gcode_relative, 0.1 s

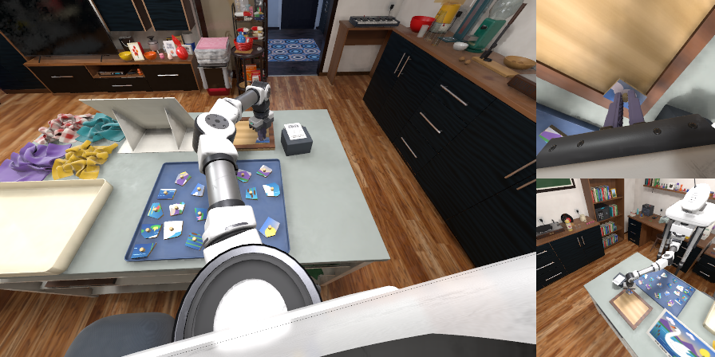R 911 -130 42, 0 0 -100, 56 -83 0, 10. Base. Camera 243 -16 610, 59 -13 -80, -21 -98 0

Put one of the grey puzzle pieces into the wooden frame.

G91 G1 X-0.7 Y-0.5 Z-1.9 A0.0 B0.0 C0.0 S0.0
